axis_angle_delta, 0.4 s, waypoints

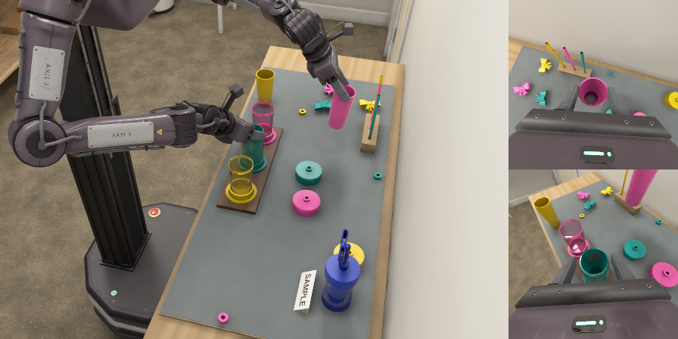R 364 -9 950, 37 68 -64, 88 -48 0, 67. L 581 104 1037, 56 11 -82, 19 -98 -1, 54. Base. Camera 614 -995 1823, -17 69 -71, 97 24 1

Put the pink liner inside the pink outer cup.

right position: 3.4 -2.1 2.8; rotation: -0.55 0.62 -0.56 8.4; gripper: 9.1
left position: -9.0 0.5 2.9; rotation: -0.06 0.00 -1.00 18.0; gripper: 4.5
base: 0.0 0.0 0.0
